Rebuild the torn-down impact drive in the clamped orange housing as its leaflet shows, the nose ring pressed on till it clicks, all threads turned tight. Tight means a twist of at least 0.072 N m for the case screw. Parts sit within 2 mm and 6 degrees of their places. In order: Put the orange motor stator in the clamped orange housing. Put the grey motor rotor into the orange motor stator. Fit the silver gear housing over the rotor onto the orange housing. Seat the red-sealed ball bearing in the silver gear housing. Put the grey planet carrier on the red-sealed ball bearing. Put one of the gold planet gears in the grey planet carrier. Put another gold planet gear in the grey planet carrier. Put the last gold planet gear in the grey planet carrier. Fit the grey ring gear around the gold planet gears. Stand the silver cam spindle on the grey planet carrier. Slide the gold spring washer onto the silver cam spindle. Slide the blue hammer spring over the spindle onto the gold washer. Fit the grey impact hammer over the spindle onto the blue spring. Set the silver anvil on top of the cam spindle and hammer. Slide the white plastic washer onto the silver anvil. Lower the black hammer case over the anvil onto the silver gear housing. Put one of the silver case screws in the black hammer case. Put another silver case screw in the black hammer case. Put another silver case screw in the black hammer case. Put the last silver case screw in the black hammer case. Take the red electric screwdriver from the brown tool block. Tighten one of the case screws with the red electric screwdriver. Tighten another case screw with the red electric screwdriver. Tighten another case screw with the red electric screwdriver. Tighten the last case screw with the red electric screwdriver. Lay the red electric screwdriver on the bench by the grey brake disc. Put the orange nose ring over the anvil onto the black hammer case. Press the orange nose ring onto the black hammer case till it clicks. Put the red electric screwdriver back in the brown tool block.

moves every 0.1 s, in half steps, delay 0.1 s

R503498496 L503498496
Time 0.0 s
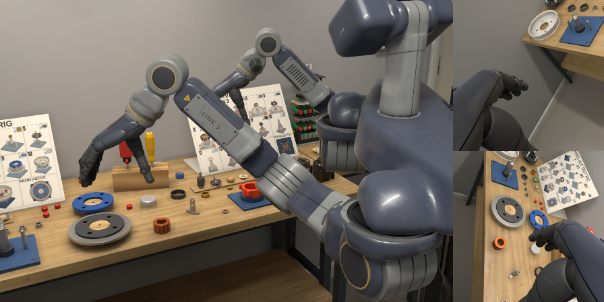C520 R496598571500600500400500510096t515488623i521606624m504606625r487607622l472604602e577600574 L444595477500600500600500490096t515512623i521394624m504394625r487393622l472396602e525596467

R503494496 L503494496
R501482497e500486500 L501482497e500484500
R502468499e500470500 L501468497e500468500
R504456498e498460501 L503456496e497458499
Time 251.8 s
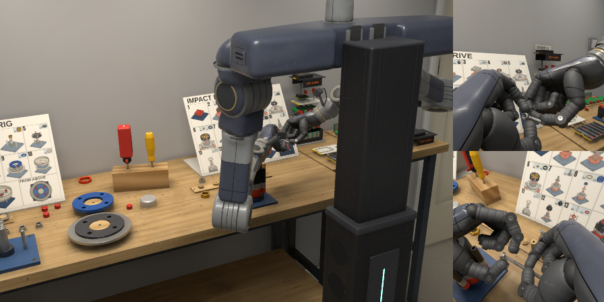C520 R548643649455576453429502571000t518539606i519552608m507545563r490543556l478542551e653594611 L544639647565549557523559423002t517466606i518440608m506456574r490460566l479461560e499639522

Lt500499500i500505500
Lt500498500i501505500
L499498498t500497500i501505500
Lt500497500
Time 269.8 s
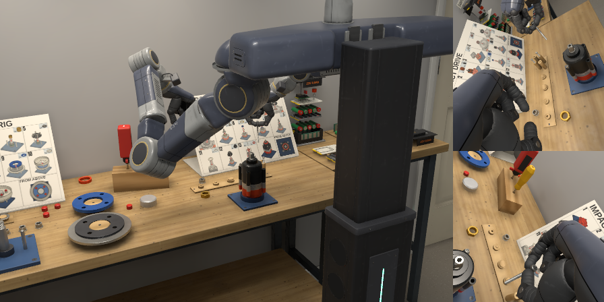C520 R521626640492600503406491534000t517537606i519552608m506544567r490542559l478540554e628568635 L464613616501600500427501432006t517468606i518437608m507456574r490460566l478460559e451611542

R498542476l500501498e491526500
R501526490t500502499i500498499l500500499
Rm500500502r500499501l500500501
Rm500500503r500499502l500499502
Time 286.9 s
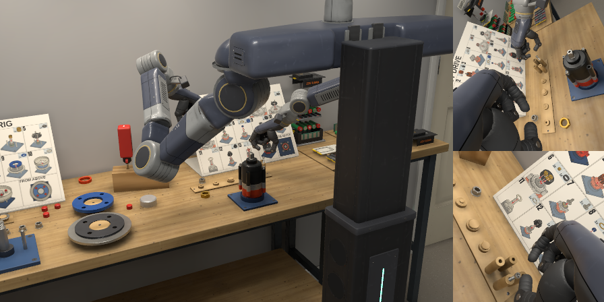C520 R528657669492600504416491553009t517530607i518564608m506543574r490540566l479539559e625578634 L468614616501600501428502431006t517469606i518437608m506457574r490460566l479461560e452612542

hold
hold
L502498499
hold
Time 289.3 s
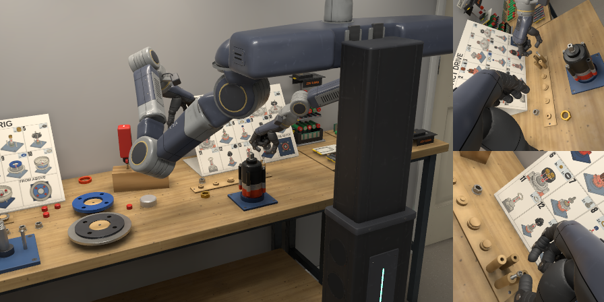C520 R529661668492600504416492553009t517530607i518564608m506543574r490540566l479539559e624581634 L464613616500600501427501432079t515499625i521405626m504404625r488403622l472405607e451610542

R501528497 Lt500499500i500501500m500502500r500506500l500504502
R501512497 Lt500493500i500504500m500503500r500505500l500504501
Lt500498500m500504500
hold
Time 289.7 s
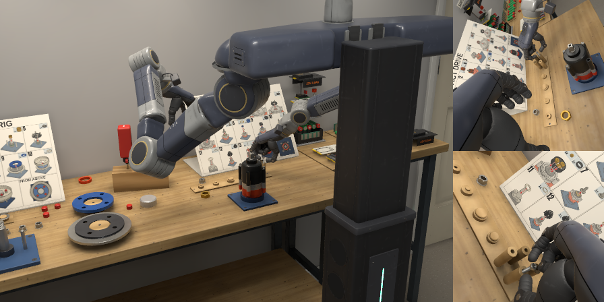C520 R529666668492600504416492553009t517530607i518564608m506543574r490540566l479539559e623584633 L464613616500600501427501432068t515493625i521410626m504410626r488412622l472411609e451610542

Lt500500499i500499500m500500499
Rt500505500i500495500 Lt500501500i500501500m500501500
R501500497 Lt500498500m500502500
Ri501494500 Lt500501500i500501499m500502500
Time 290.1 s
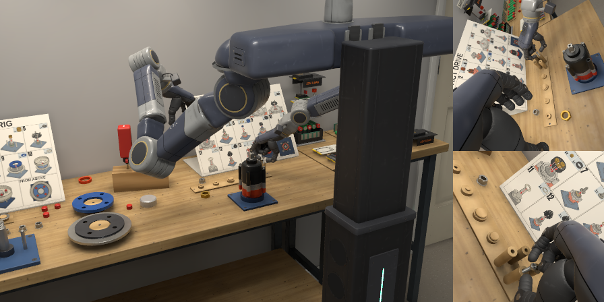C520 R529666668492600504416491553007t517531607i518563608m506543574r490540566l479539559e623584633 L464613616500600501427501432063t515491624i521413626m504413625r488414622l472412609e451610542

Rt500502500i501494500 Li500501500
Ri501494500 Lt500501500
Rt500502500i500494500
Rt500502500i500496499
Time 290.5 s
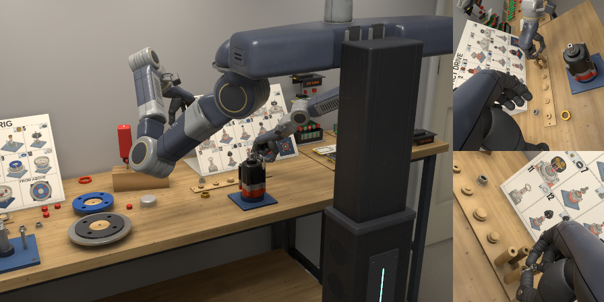C520 R529667668492600504416491553000t517535607i519555609m507543574r490540566l479539559e623584633 L464613616500600501427501432062t515492624i521415626m504415625r488414622l472412609e451610542

Rt500503500i500499499
Rt500499500i500498499
Rt501501498i501496498m500500499r500500499
Rt500503497i501494497m500500497r500500497l500500497
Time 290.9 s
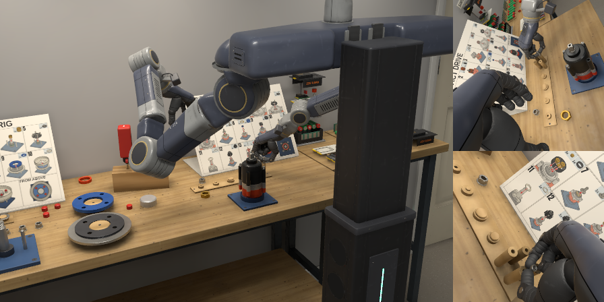C520 R529667668492600504416492553000t517537607i519553608m507543574r490540566l479539559e623584633 L464613616500600501427501432061t515492624i521415626m504415625r488414622l472412609e451610542

Rm500500497l501500497
Rt500504498m500500497r500500497
Ri501494497m500500497r500500497l501501498
R503492496m500500497l500500498
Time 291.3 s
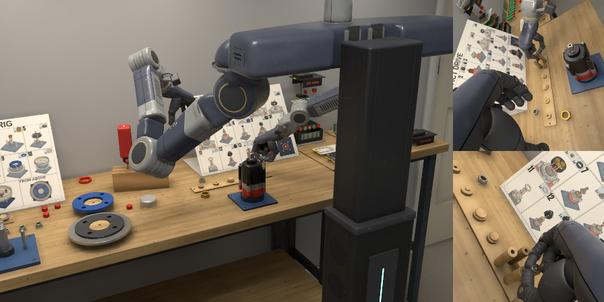C520 R529667669492600504416491553000t518537606i519552608m507543571r490540563l479539557e623584633 L464613616500600501427501432061t515492624i521415626m504415625r488414622l472412609e451610542

R503484496m500500497r500500497l500500498
R503474496m500500497r500501497l500500498
R503460496
R503448496t500503499i501495497m500500497r500501498l500501498
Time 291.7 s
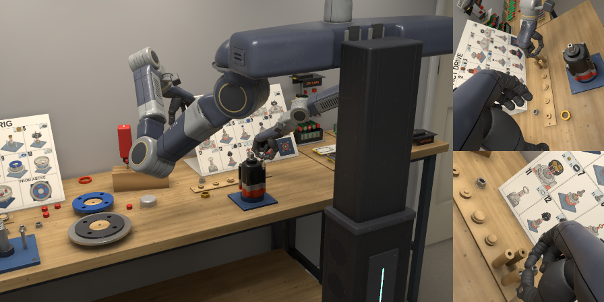C520 R529664669492600504416491553000t518537606i519552608m507543567r490540559l479540554e624582634 L464613616500600501427501432061t515492624i521415626m504415625r488414622l472412609e451610542

R503442496t500501499i501497498m500501498r500501499e506460506
R502434499t500502500m500501500l500501500e506452506
R500424500t500502499m500500502r500501501l501500501e503452505
R497414499t500503499i500498499e508444502
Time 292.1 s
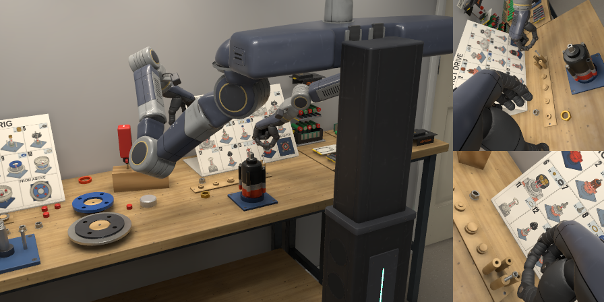C520 R529651669492600504416491553000t518538606i520550607m507544564r490541558l478541552e626574634 L464613616500600501427501432061t515492624i521415626m504415625r488414622l472412609e451610542

R499406498e505444502
R500400496t500503499i500497499m500501500e510444497
R498400492500498500500t501504499i501497498m500501499r500501499l500501499e507446496 Le496494500
R493410474500494500500t500502499i500498498m500501498r500501498e502450495
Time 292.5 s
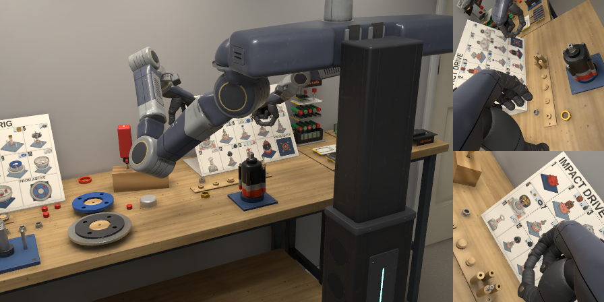C520 R529631669492600504416491553000t517539606i519550607m507544566r490542559l479541553e629561634 L464613616501600501427501432061t515492624i521415626m504415625r488414622l472412609e451610542

R483430445500488500500t500501499i500499499m499500500r500500499
R476452424500482500500m500499502r500499501l500499501
R475480409500478500500r500499502l500499502
R475494404500478500500m500500502e484492504
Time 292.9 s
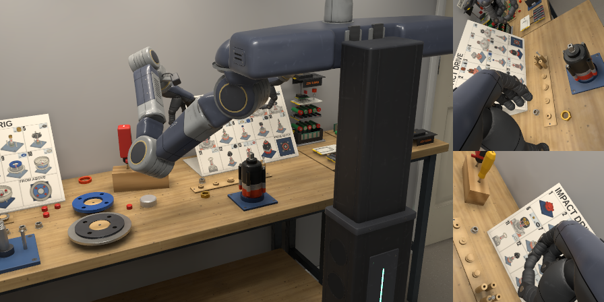C520 R525615658492600504412491546000t517538605i519550607m506544566r490542558l478541553e629553633 L464613616500600501427501432061t515492624i521415626m504415625r488414622l472412609e450610541

R472498404498478501500r500500501e479494507
R471498402498476501500e473496508
R471498402500476500500m500500501e469498510
R472506404500478500500r500500501e466502512
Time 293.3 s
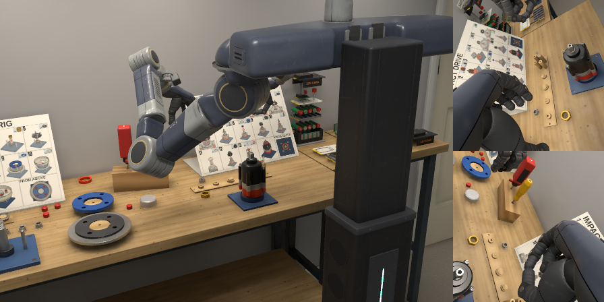C520 R519614637491600502405491530000t517538605i519550607m507544567r490541560l478541554e625551634 L464613616500600501427501432061t515492624i521415626m504415625r488414622l472412609e450610541

R474520407498478501500l501500501e459514513
R480540422498482501500e459526513
R488566449500490500500
R495576475500494500500
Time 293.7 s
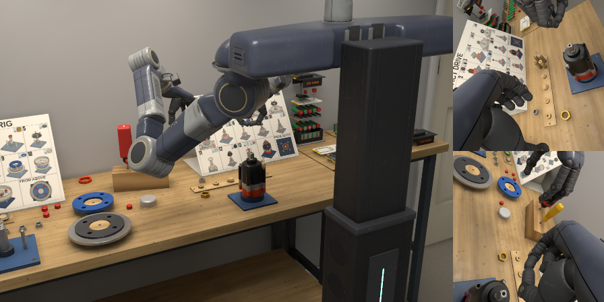C520 R512621617491600500401491513000t517538605i519550607m507544568r490541561l479541555e615556638 L464613616500600501427501432061t515492624i521415626m504415625r488414622l472412609e450610541

R500568491
R503546496
R503520496
hold
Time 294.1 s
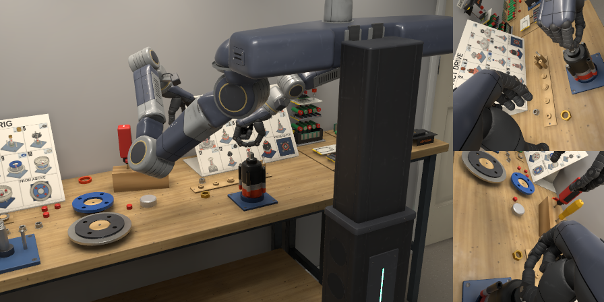C520 R512633615491600500401491512000t517538605i519550607m507544568r490541561l479541555e614565638 L464613616500600501427501432061t515492624i521415626m504415625r488414622l472412609e450610541

hold
hold
hold
hold
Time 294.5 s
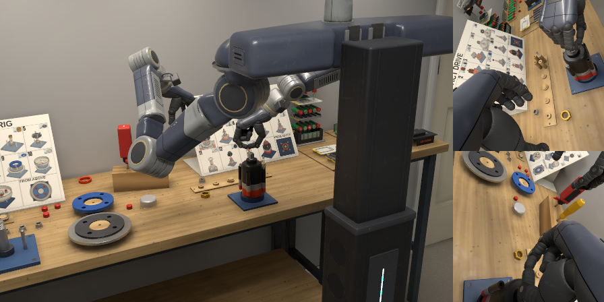C520 R512634614491600500401491512000t517538605i519550607m507544568r490541561l479541555e614565638 L464613616500600501427501432061t515492624i521415626m504415625r488414622l472412609e450610541

hold
hold
hold
R510502526500506500500e513492499
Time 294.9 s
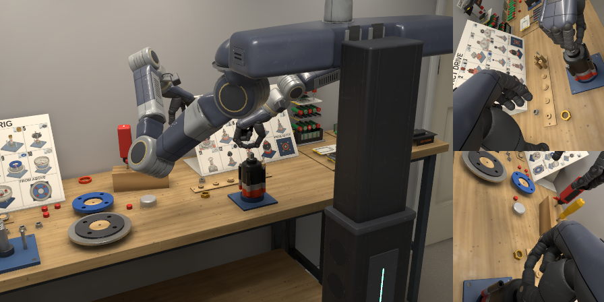C520 R512634615491600500401491512000t517538605i519550607m507544568r490541561l479541555e614565638 L464613616500600501427501432061t515492624i521415626m504415625r488414622l472412609e450610541

R520504557500514500500t500498500i499504500m500500502r500499502l500499501e522486495
R526506580500518500500t500494501i498511501r500498503l500500502e533488493
R530508591500522500500t500492502i498513500m500500502r500499505l500500502e535492492
R531508597500524500500i499509500m500500502r500500502l500500502e530492493
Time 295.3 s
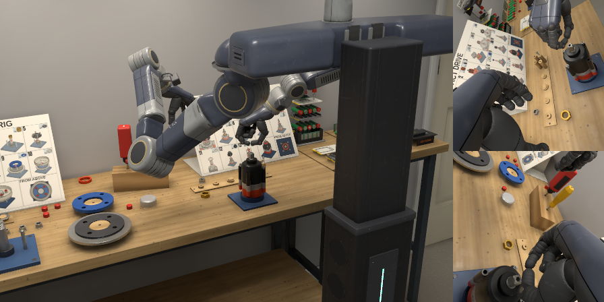C520 R516635628491600501403491522001t517535606i518558608m507544570r491540563l479540556e621563637 L464613616500600501427501432061t515492624i521415626m504415625r488414622l472412609e450610541

R531508597502524499500t500497500m500500502r500500502e524492494
R530508595502522499500m500500504l500500501
R530508595500522500500l500500501
R530514595501524502500
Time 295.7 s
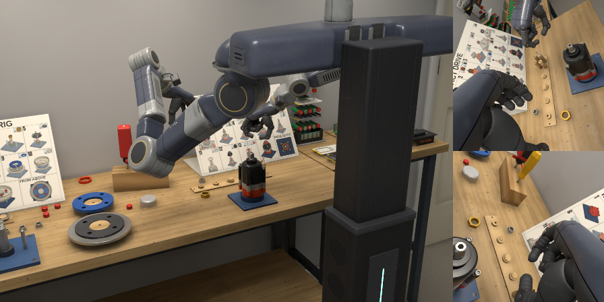C520 R522637650492600502408492539008t517530606i518564608m507544573r491540566l479540558e625562635 L464613616500600501427501432061t515492624i521415626m504415625r488414622l472412609e450610541

R529528589503522501500l500499501e498518501
R522554565502516499500e490532503 Le500498504
R512574539500510500500e488548502
R507574517e487552501
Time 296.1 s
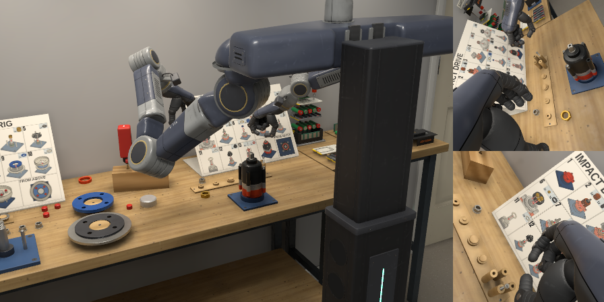C520 R528644667492600504415492551009t517530606i518564608m507544574r491540566l478539559e625566635 L464613616500600501427501432061t515492624i521415626m504415625r488414622l472412609e450610541

R504558503502502499500e490542499
R501532497e493522499
hold
hold
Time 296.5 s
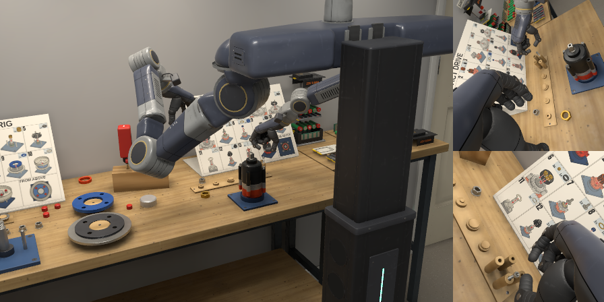C520 R529657669493600504416492553009t517530606i518564608m507544574r491540566l478539559e623575635 L464613616500600501427501432061t515492624i521415626m504415625r488414622l472412609e450610541

hold
hold
hold
R502520495
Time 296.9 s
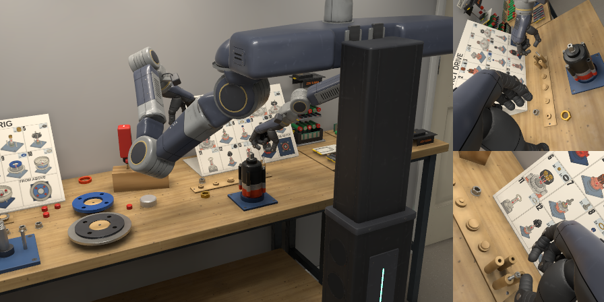C520 R528657669493600504416492553009t517530606i518564608m507544574r491540566l478539559e623575635 L464613616500600501427501432061t515492624i521415626m504415625r488414622l472412609e450610542

R502540492
R502544495
R503536496
R503520496
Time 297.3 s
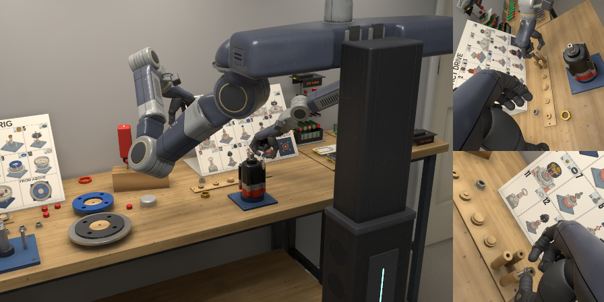C520 R529664668493600504416492553009t517530606i518564608m507544574r491540566l478539559e622580635 L464613616500600501427501432061t515492624i521415626m504415625r488414622l472412609e450610542

hold
R502498499
hold
hold
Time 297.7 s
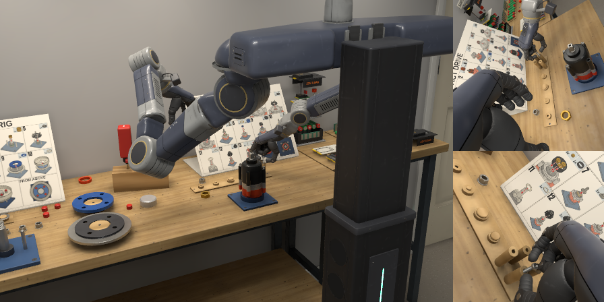C520 R529667668493600504416492553009t517530606i518564608m507544574r491540566l478539559e622582634 L464613616500600501427501432061t515492624i521415626m504415625r488414622l472412609e450610542

hold
hold
hold
R500498500
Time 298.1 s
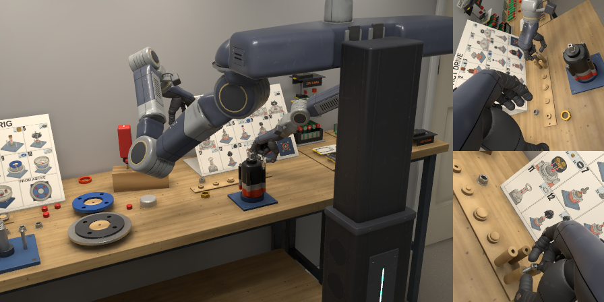C520 R529667668493600504416492553009t517530606i518564608m507544574r491540566l478539559e622582634 L464613616500600501427501432061t515492624i521415626m504415625r488414622l472412609e450610542

R501500502
hold
hold
hold
